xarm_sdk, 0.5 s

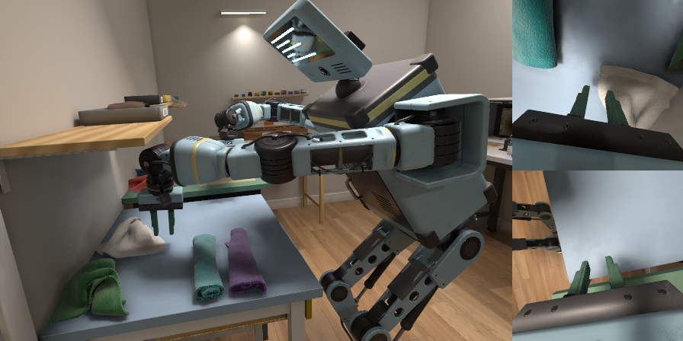R 459 -285 879, 0 37 -93, 100 -2 -1, 30. L 691 1 806, 7 -11 -99, 100 0 7, 30. Base. Camera 571 801 1162, -18 -95 -25, -98 20 -5
right.set_servo_cartesian([458.8, -285.1, 878.7, -179.6, -22.0, 88.7])
right.set_gripper_position(230)
left.set_servo_cartesian([691.1, 0.9, 806.1, 176.1, 6.4, 89.3])
left.set_gripper_position(232)
base.move(0.0, 0.0, 0.0)

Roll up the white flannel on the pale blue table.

right.set_servo_cartesian([458.7, -285.7, 878.5, -179.9, -22.0, 89.3])
left.set_servo_cartesian([693.0, 1.9, 804.9, 175.9, 6.2, 89.5])
base.move(0.0, -0.1, 0.0)
